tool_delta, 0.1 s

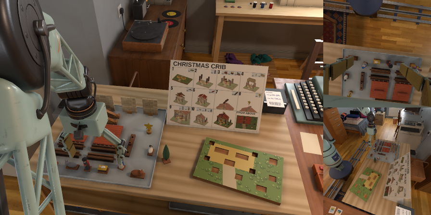R -251 764 581, 0 100 0, -99 0 17, 170. Base. Camera 888, -1 67 74, 100 2 0

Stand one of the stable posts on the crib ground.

R494496491495501509460
